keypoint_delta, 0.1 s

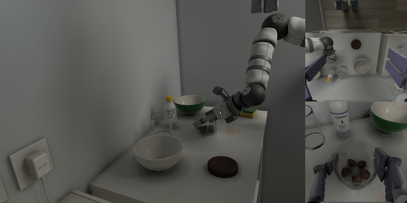R 164 360 815, -55 57 61, 74 0 67, 77. L 243 -8 517, 0 100 0, -48 0 -88, 120. Camera 406, -3 31 95, 100 10 0

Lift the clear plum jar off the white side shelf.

R500472503505502503498502497 L500500500
